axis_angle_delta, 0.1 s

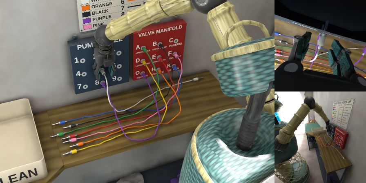R 839 36 1007, 22 -4 -98, -16 -99 0, 56. Base. Camera -369 601 2007, 65 -40 -64, -52 -86 1

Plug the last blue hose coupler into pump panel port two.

position: -0.2 0.1 0.2; rotation: -0.32 -0.83 -0.47 0.1
base: 0.0 0.0 0.0
